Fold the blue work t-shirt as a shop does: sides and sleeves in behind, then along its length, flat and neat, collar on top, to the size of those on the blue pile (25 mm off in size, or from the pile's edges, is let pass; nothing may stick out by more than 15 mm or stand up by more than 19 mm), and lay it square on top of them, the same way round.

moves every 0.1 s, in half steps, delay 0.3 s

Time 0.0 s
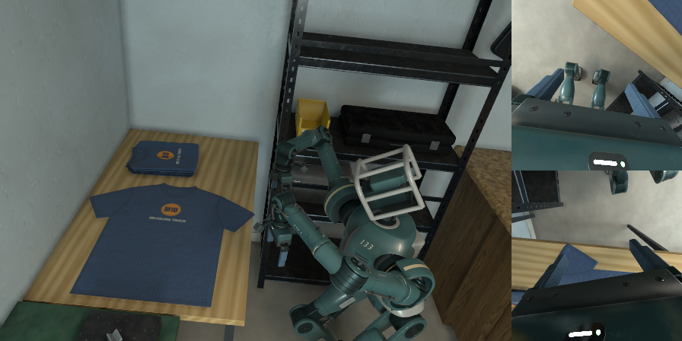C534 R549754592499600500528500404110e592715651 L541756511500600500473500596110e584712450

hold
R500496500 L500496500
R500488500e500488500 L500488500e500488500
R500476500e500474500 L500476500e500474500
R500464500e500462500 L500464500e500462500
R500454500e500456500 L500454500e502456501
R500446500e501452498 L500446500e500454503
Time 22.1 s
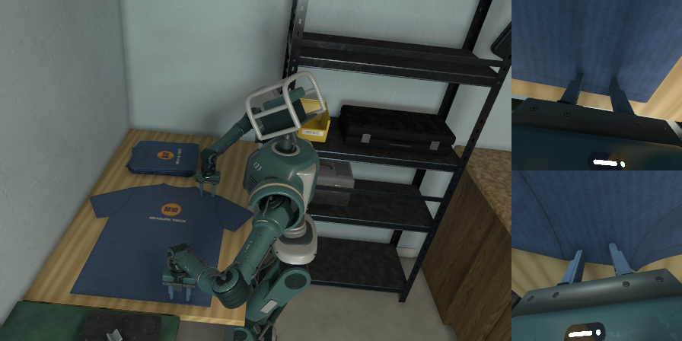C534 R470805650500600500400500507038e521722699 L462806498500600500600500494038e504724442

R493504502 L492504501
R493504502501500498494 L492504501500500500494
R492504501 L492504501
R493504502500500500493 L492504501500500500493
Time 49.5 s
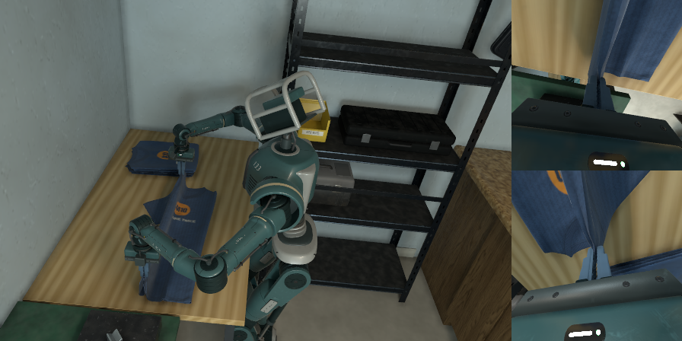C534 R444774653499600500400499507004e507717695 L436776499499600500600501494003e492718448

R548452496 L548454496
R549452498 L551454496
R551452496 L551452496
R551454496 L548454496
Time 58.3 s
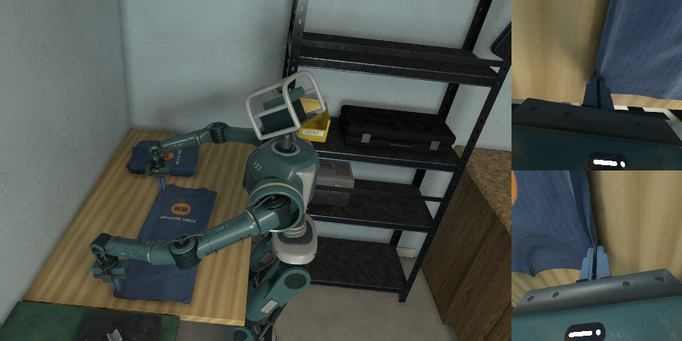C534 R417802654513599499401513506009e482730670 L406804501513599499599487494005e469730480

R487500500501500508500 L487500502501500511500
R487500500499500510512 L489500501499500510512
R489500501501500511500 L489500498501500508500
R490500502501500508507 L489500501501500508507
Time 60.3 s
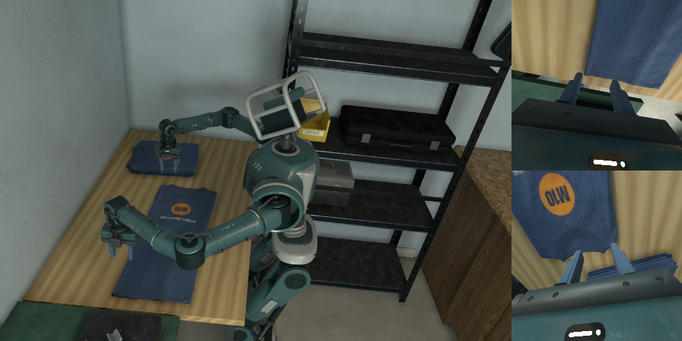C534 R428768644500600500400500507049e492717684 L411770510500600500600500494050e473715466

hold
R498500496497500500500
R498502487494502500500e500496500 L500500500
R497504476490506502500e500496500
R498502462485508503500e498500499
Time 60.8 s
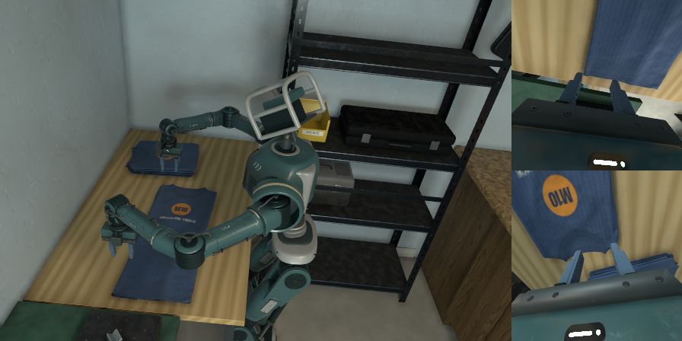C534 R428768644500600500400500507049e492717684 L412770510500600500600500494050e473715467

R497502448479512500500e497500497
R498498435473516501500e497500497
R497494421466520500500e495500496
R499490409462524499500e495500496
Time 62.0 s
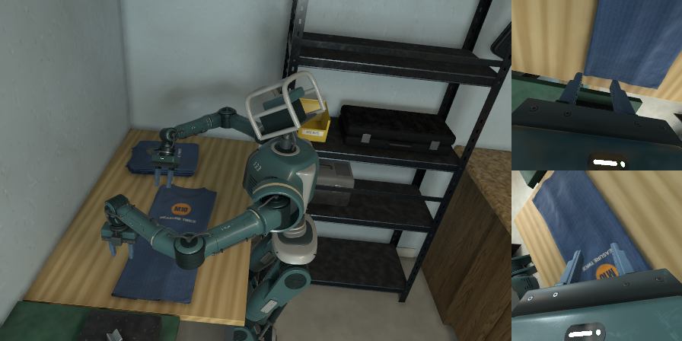C534 R428759597495576435417533544049e488717681 L412770510500600500600500494050e473715467

R472422426433558434500e491504489
R464428440432560426500e492504491
R453442460434562420500e492506491
R444456476434562414500e491506489
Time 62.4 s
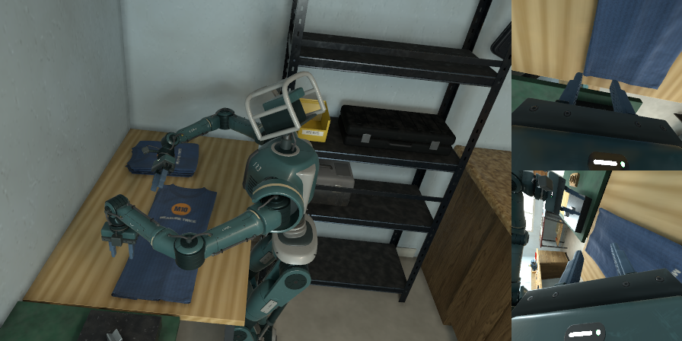C534 R424742575483537409465584541049e486717679 L411770510500600500600500494050e473715467

R443474490435562410500
R439500506439564405500
R443524517440566404500
R449546517445564405500
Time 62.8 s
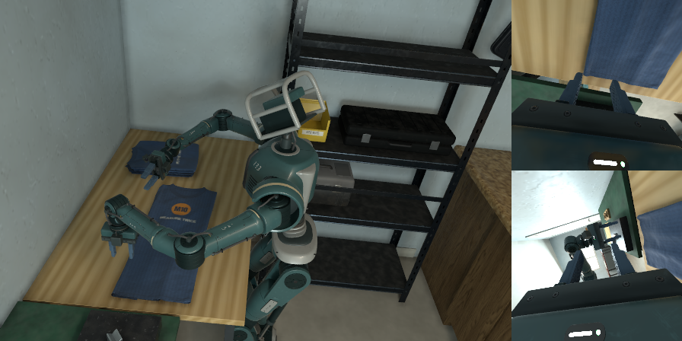C534 R415733568461514409526597503049e484718677 L412770510500600500600500494050e473715467

R457562510450562407500
R467570495459560412500
R483576477470554419500
R501576462479546424500
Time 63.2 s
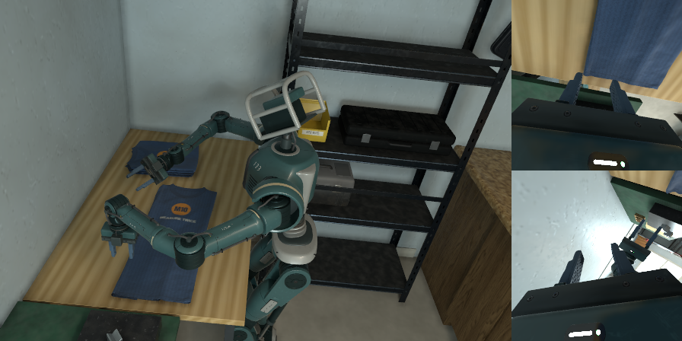C534 R403740571430521431570542442049e481719672 L412770510500600500600500494050e473715467

R521578457484544426500
R543578456492540427500
R566578454497536426500
R583568455503530429500
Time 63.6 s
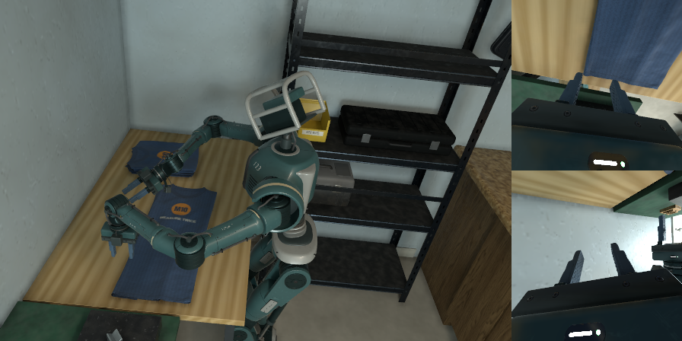C534 R402756564430552451553491415049e473720659 L411770510500600500600500494050e473715467

R597560457506526431500e481502436
R603546462511522435500e484498439
R608536466512518439500e487500439
R610524468517514443500e491504443
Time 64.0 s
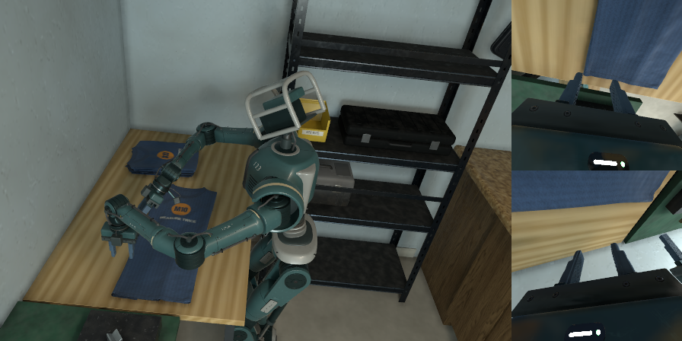C534 R416770556452580464525473407049e468722645 L411770510500600500600500494050e473715467

R607514473517510449500e493502447
R602504479516508453500e495500454
R592496484517506459500e497498458
R581490488516502463500
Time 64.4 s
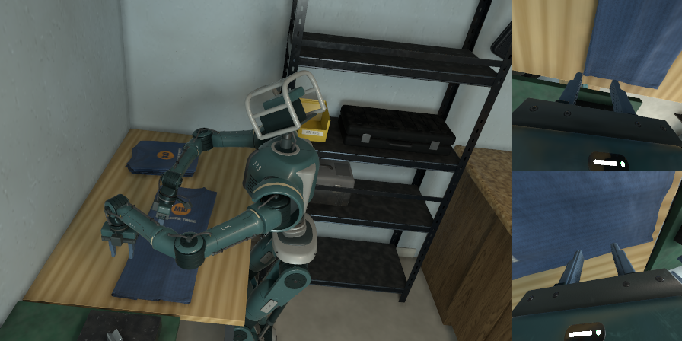C534 R441777548491597479500479402049e466722633 L412770510500600500600500494050e473715467

R572488490516500469500
R561488494514500475500
R548488496510498479500
R535490499509498484500
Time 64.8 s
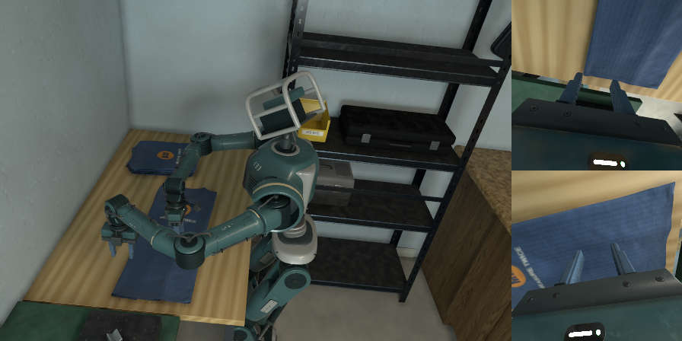C534 R457776546514598490494490401049e466722624 L412770510500600500600500494050e473715467

R524494497506500490500
R513496498502500494500
hold
hold
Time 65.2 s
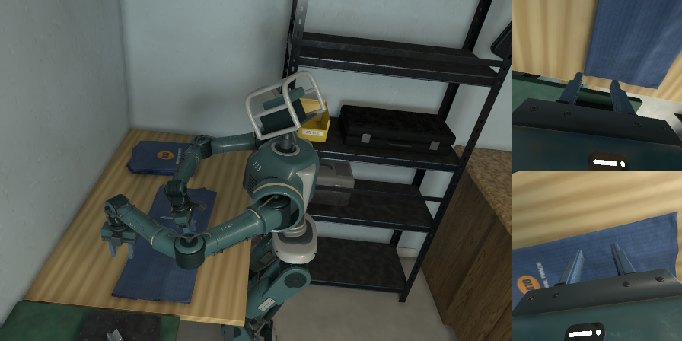C534 R467774545528596498494499400049e466723620 L411770510500600500600500494050e473715467

hold
B500497500
B500492500
B500484500
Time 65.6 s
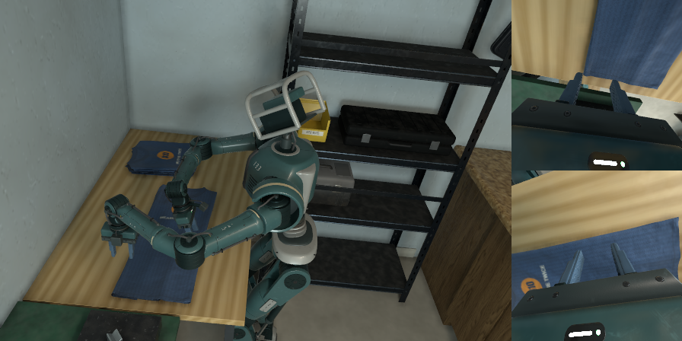C534 R468773545529596498494500400049e466723620 L411770510500600500600500494050e473715467

B499477500
B499472500
B499468500
B499466500
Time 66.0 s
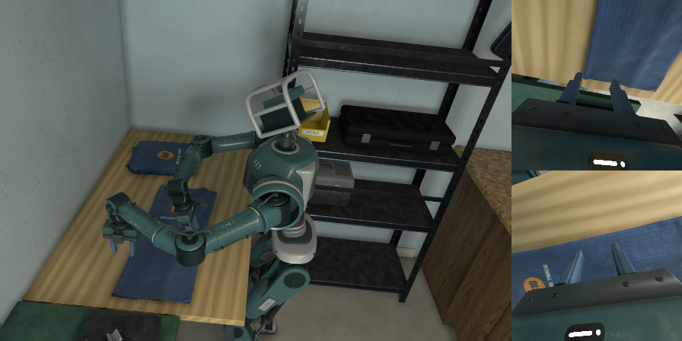C534 R468773551529596498494500400049e466723626 L412770515500600500600500494050e474715472

B499465500
B500467500
B500470500
B499474500
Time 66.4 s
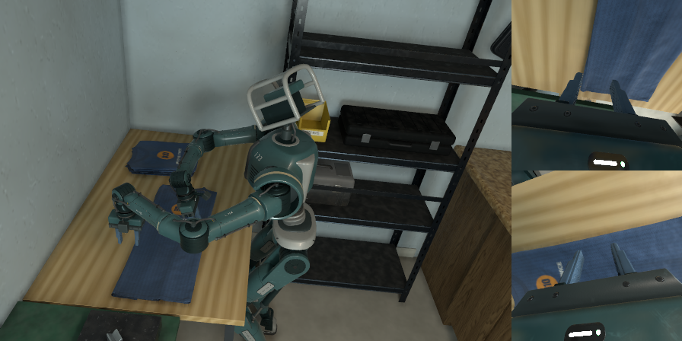C534 R469773567529596498494500400049e467723640 L413770531500600500600500494050e475715486

B499479500
B500486500
B500493500
R498502499
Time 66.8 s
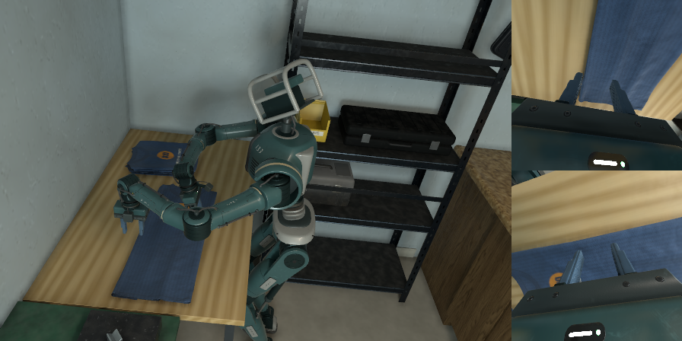C534 R470773577529596498494500400049e468723652 L414770541500600500600500494050e475715498

hold
hold
hold
hold
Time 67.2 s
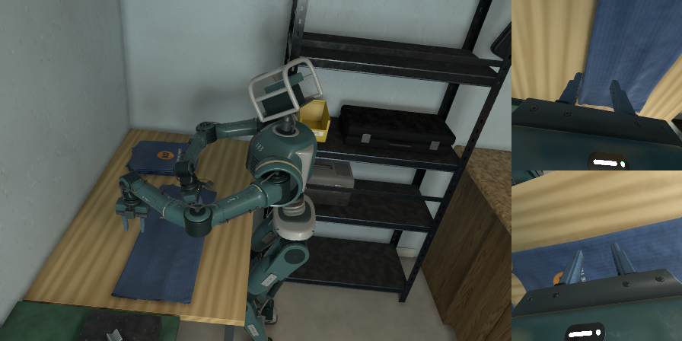C534 R470773578529596498494500400049e468723653 L414770543500600500600500494050e476715500

R500506500e500506500 L500506500e500506500
R500520500e500520500 L500520500e500520500
R500534500e500534500 L500534500e500534500
R500538500e500538500 L500538500e500538500
R500526500e500528500 L500528500e500528500
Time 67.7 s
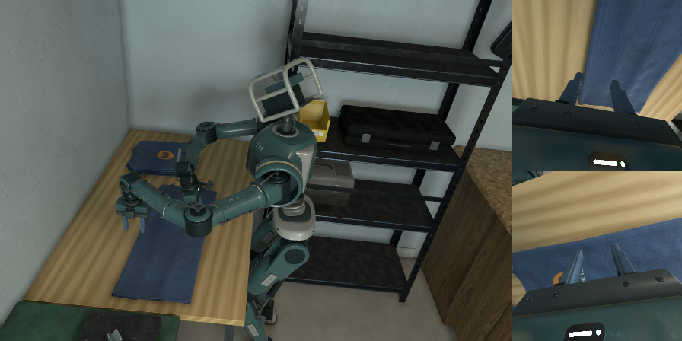C534 R470775578529596498494500400049e468724653 L414772543500600500600500494050e476717500

R500510500
hold
hold
hold
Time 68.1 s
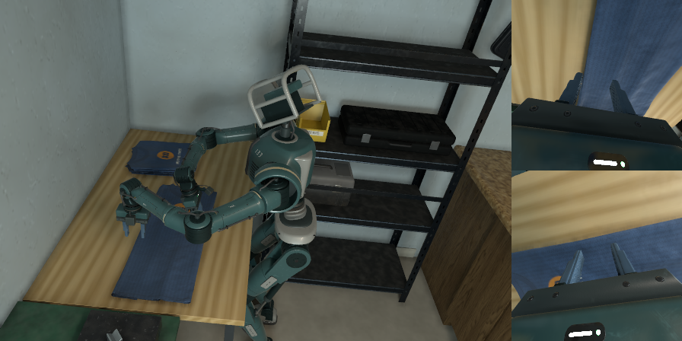C534 R470781578529596498494500400049e468730653 L414777543500600500600500494050e476723500

R500502500 L500502506501506498500
R501504498 L501504511501514498500
R500506497 L500506518503522497500
R500506497500500500503 L499508523504528495500
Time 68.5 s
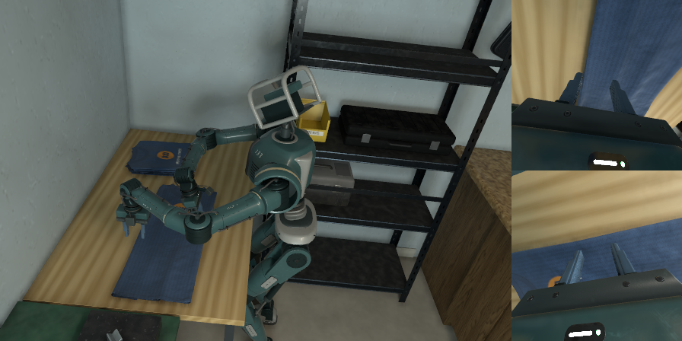C534 R470781578529596498494500400049e468730653 L414777543500600500600500493050e475722500

R500506497 L499508526505532494500
R500506497 L501508530505534494503
R500508497 L501510530504536495500
R500508497 L500510531505536494500
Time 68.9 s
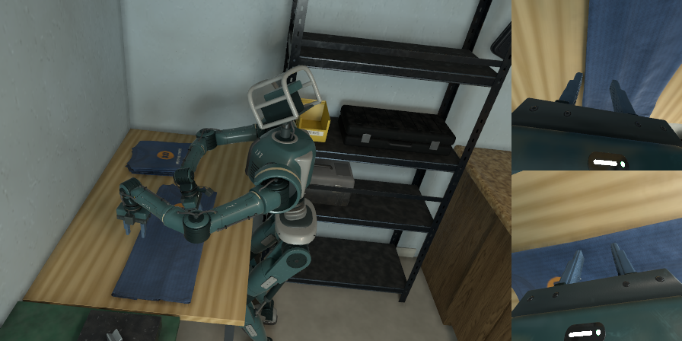C534 R470782578529596498494500400052e469731653 L414779547503600502597498476050e473724503

R500508497 L499510528505536494500
R500508497 L501508530505536494500
R503508497 L501510530505536494500
R501506498 L501510530505536494500
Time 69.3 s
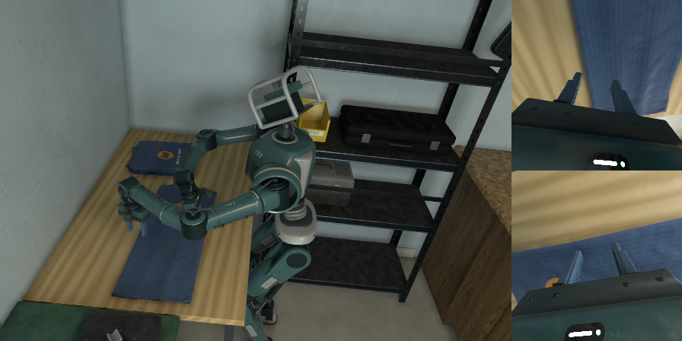C534 R470784577529596498494500400052e469732652 L414781554509599504586495449053e471725508

R500506497 L501510530505536497500
R500508497500500500503 L499508528505536497503
R500508497 L501508527505536494500
R500506497 L502508528505536494500
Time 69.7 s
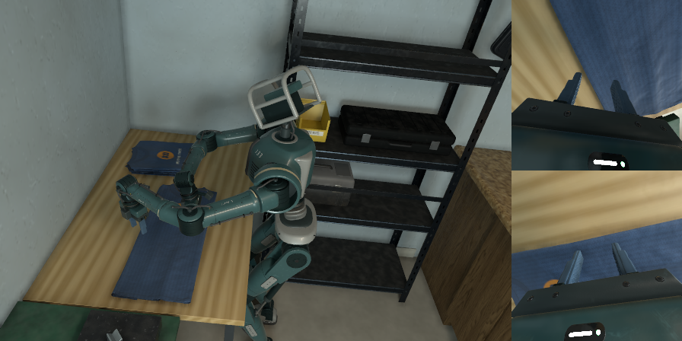C534 R470785577529596498494500400052e469732652 L414783559514599505571493430053e468726514

R500506497 L501510530505536494500
R500508497 L499510528505534494500
R500508497 L499510528505536494500e490498539
R500506497 L501510527504536495500e490494536
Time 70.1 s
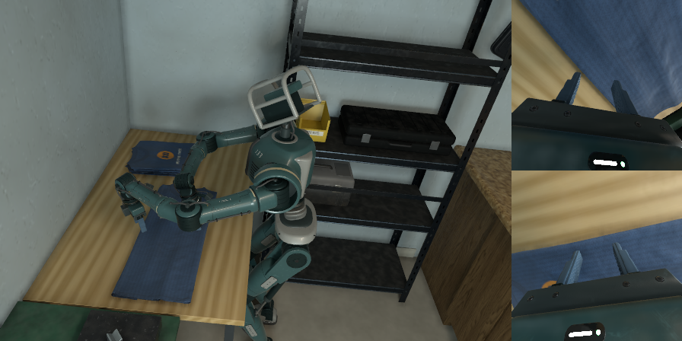C534 R470787576530596498494500400055e469733651 L414784565519598505550494414056e465727521

R500506497 L501508527504536495500
R500508497500500500503 L501508527505536494500
R500508497 L499508528505536494500
R500510497 L501512527504534495500
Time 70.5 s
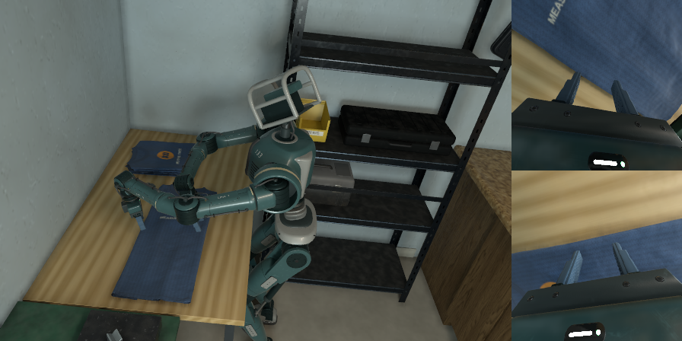C534 R470788575529596498494500400055e469734650 L414787572525597502522496403056e463727530

R501516498 L500520521504528495500
R501526498 L500532516503520497500
R501536498 L499544507
R500542500 L500550503
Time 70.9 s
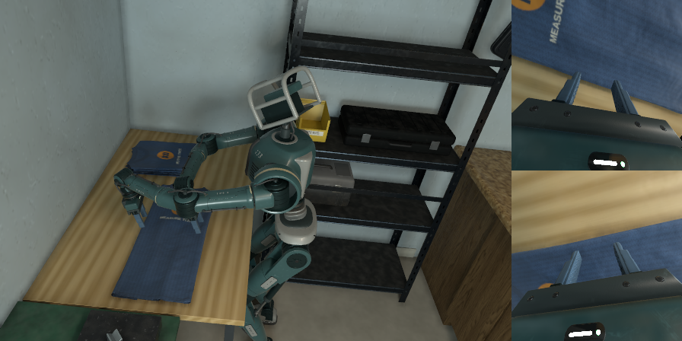C534 R470790575529596498494500400058e470735650 L414789577528596499500499400056e462728539

R500538500 L498546499500500500500
R500528500 L500536500
R500522500 L500526500
R500518500 L500520500
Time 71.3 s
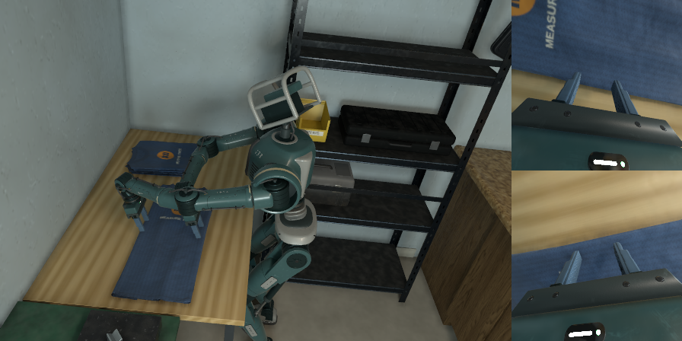C534 R470798575530596498494500400058e471739649 L414799578529596498494500400056e463733544

R500512500 L500514500
R500508500500500500497 L500512500
R500506500
hold
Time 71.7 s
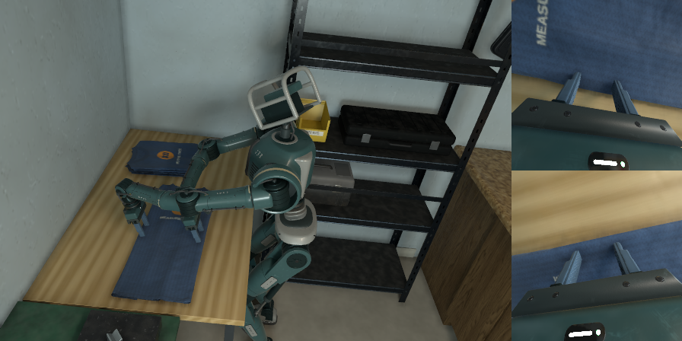C534 R470802575530596498494500400058e472741649 L414803578529596498494500400056e463735546

hold
R500500500
hold
R500500500500500500503
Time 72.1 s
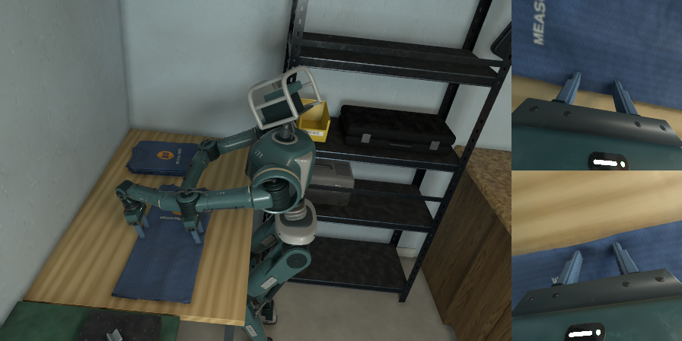C534 R470803575530596498494500400056e472742648 L414804578529596498494500400056e464735546

hold
R500500500500500500497
hold
hold
hold
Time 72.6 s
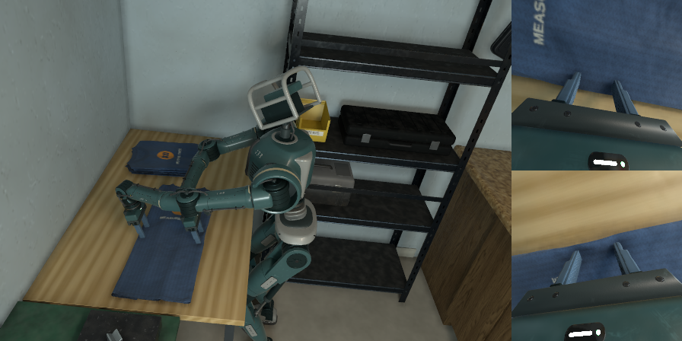C534 R470803575530596498494500400056e472742648 L414804578529596498494500400056e463735546

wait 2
R500502500500500500503
hold
R500506500500500500497 L500504500
R500508500e498494499 L500508500
R500508500e498494499 L500508500
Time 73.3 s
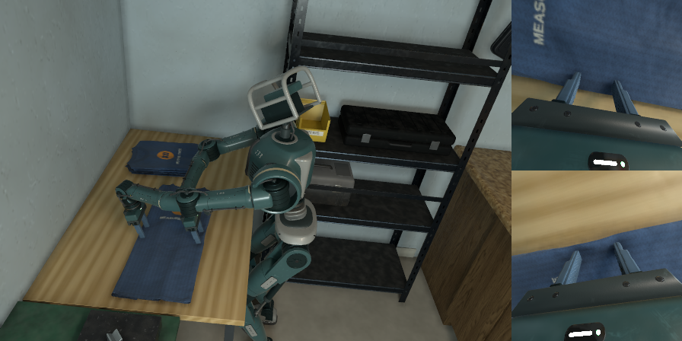C534 R470803575530596498494500400058e472742648 L414804578529596498494500400056e463735546

L500506500
hold
hold
hold
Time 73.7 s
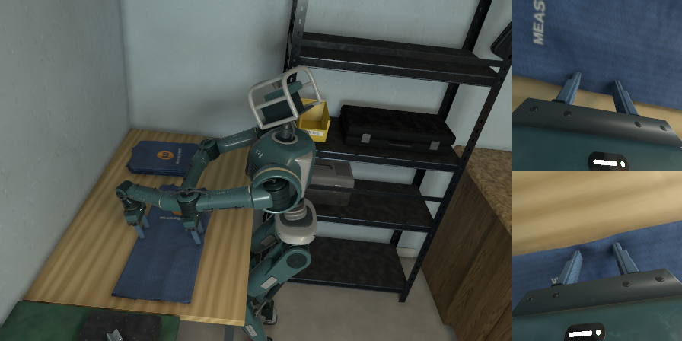C534 R470803575529596498494500400056e472741648 L414805578529596498494500400056e464736547

hold
R500506500502500501496 L500506500500500500496
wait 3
R500506503500500500493 L501506498501500498493
hold
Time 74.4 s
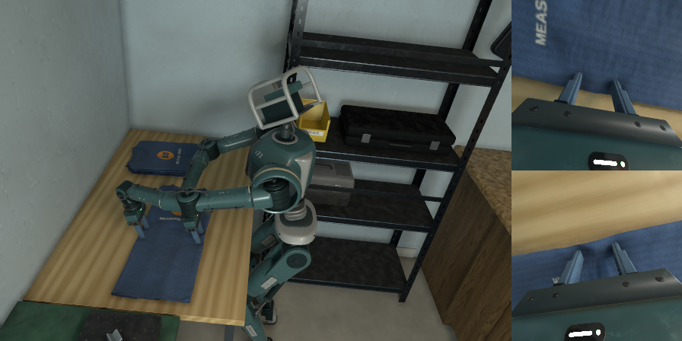C534 R470803574529596498494500400052e472741648 L414805578529596498494499400052e464736547

L501504498500500500500
hold
hold
R499506502501500498494 L500506500500500500495
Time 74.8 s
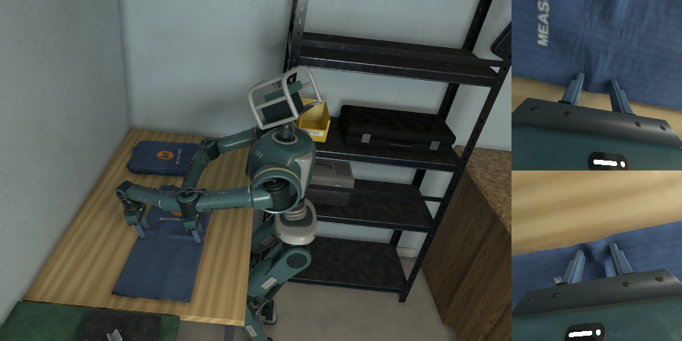C534 R470803575529596498494499400045e472741649 L414805578529596498494500400045e464736547

hold
hold
R500506500500500500494 L500504500500500500493
hold
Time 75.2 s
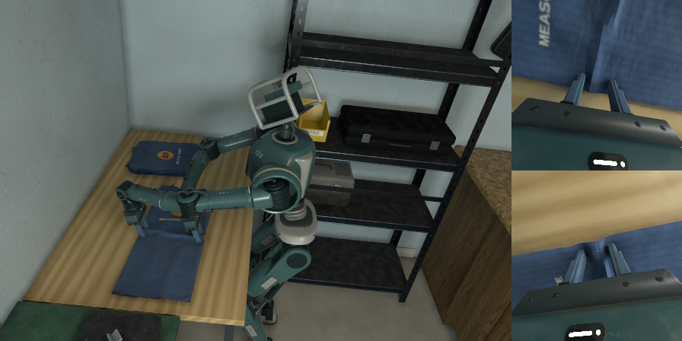C534 R470803575529596498494500400040e472741648 L414805578529596498494500400041e464736547

hold
hold
R502506501503500500494 L501506498500500500494
hold
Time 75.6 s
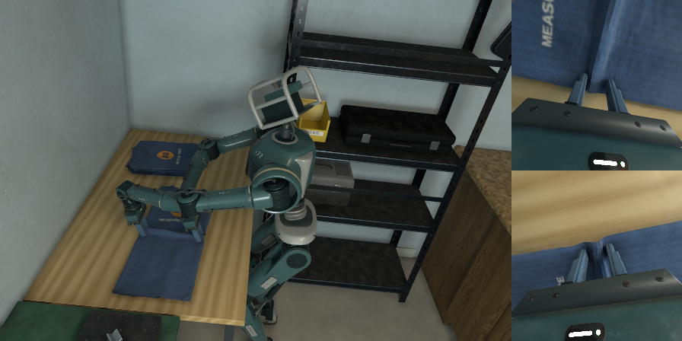C534 R470803574529596498494499400034e472741648 L414805578529596498494500400034e464736546

R499506502500500500500
R500506503500500500493 L500504500500500497494
hold
hold
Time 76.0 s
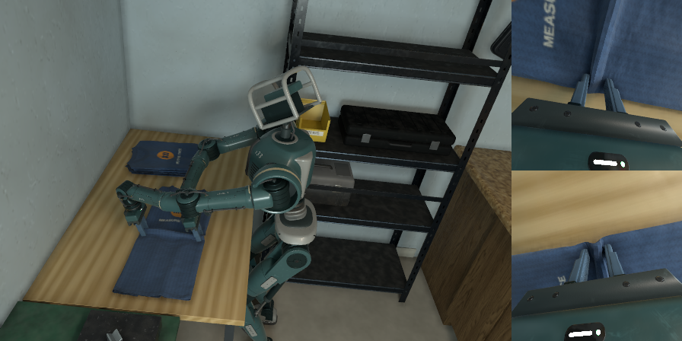C534 R470803574529596498494500400028e472741648 L414805578528596498494500400028e464736546

hold
R500508500500500500494 L498506499500500500494
hold
hold
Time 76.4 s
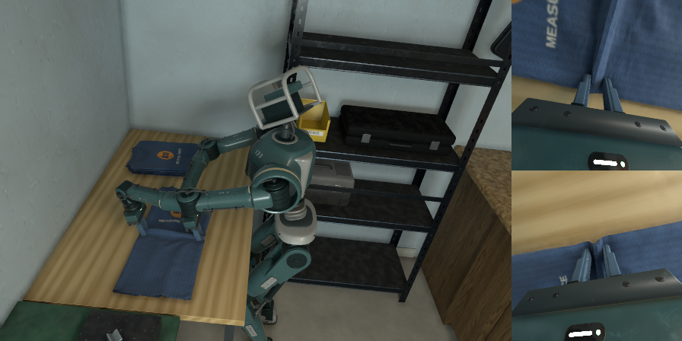C534 R470803575529596498494500400018e472741648 L414805578529596498494500400018e464736547

hold
R502506501501500498493 L501504498500500500494
hold
hold
hold
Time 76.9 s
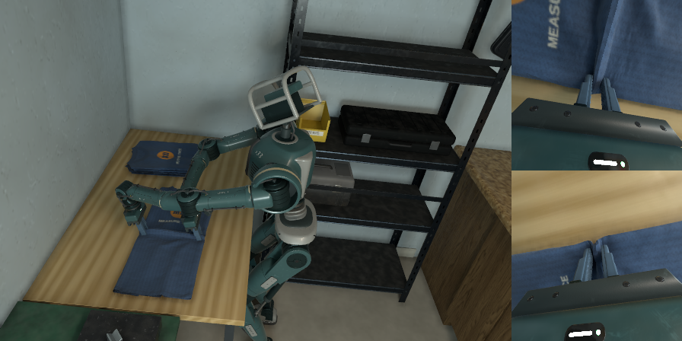C534 R470803575529596498494500400013e472741648 L414805578529596498494500400013e464736547

R500508500500500500495 L498506499500500500496
hold
hold
hold
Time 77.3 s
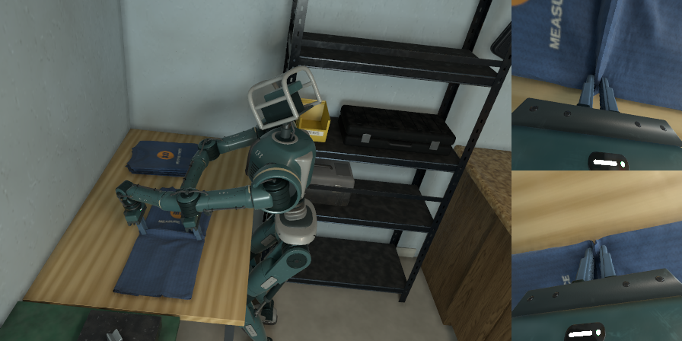C534 R470803574529596498494500400009e472741648 L414805578529596498494500400008e464736547

R502506501500500500495
R502506501500500500495
hold
hold
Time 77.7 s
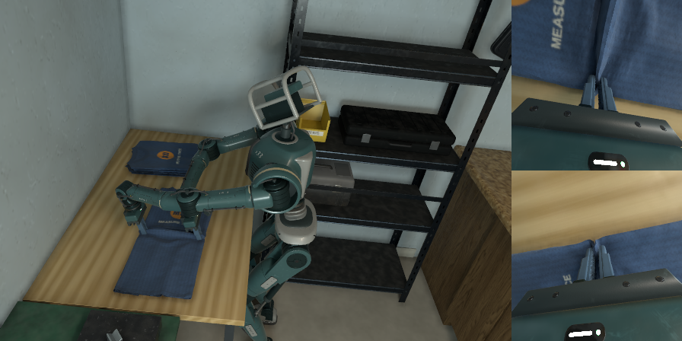C534 R470803574529596498494500400007e472741648 L414805578529596498494500400008e464736547

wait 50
R500498503 L500496500
R502486504 L499484502
R502470507 L499468504
R501458511 L501456511
R502448520503500500500 L502448520
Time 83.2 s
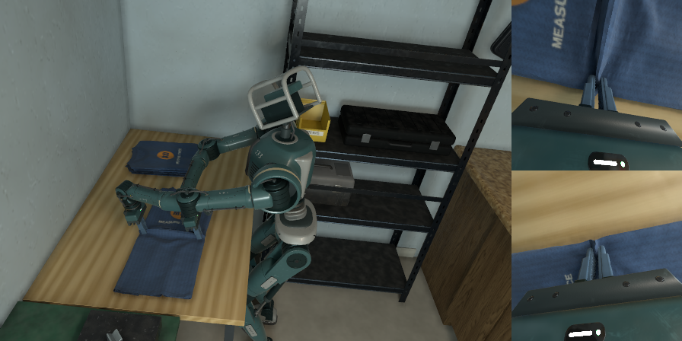C534 R470802575529596498494500400007e471740649 L414804579529596498494500400008e463735546

R502442528506500502500 L502442525503498500500
R503440537507498504500 L502440531508498499500e493466496
R503438542509496505500 L503440534510496498500e497470500
R503438545512494505500 L503440537511496499500e496474502
